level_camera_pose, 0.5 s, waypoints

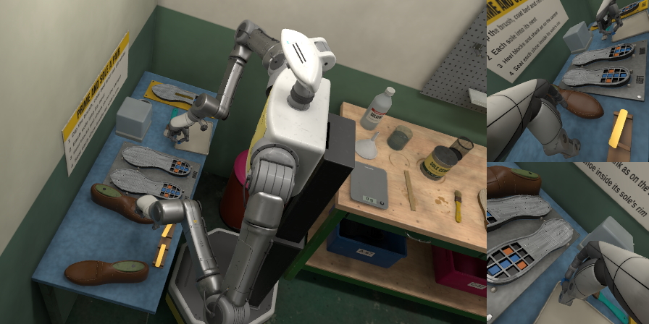R 56 1392 1196, 13 99 -1, -99 13 -3, 0, tips 18 39 123, 19 62 125, 7 48 72, -10 45 64. L -16 1335 776, 0 100 -1, 63 -1 -77, 45, tips 12 -9 132, 16 -93 134, 7 -47 80, -11 -43 71. Base. Camera 1439, 18 76 62, 97 -24 0
R514848549513599499401513497000t500500500i500500500m500500500r500500500 L496834444500600499563499423045t500500500i500500500m500500500r500500500 B500500500

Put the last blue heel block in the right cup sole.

R511850522520598496406520529000t501505498i501495497 L496834444501600500563499423045
